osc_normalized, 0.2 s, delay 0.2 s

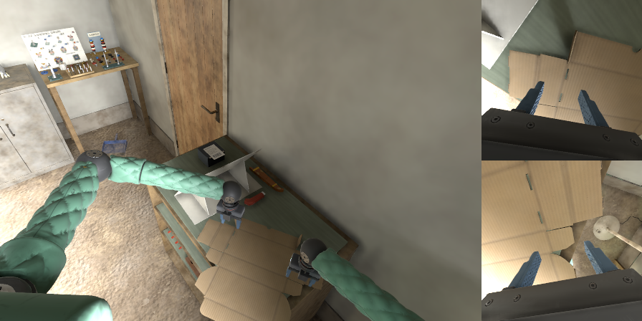R 703 -192 101, 0 5 -100, 17 -98 -5, 78. L 766 163 103, 0 -2 -100, 17 -99 2, 62. Base. Camera 166 -212 1135, 64 36 -68, 53 -85 4

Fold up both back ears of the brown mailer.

[0.002, 0.001, -0.001, 0.000, 0.000, 0.000, -0.43, -0.251, -0.006, -0.001, -0.019, 0.000, 0.002, -0.40, 0.000, 0.000, 0.000]
